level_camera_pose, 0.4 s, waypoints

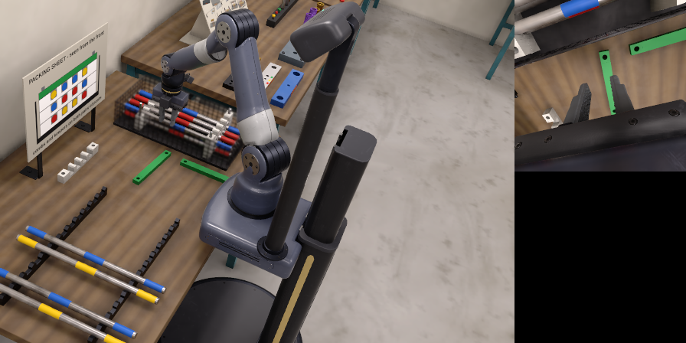R -63 1178 1586, 0 100 0, 94 0 -35, 31. Base. Camera 2137, 14 64 76, 98 -21 0
R484795647500600500594500465031 B500500500

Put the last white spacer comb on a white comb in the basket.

R453794629500600500594500465031
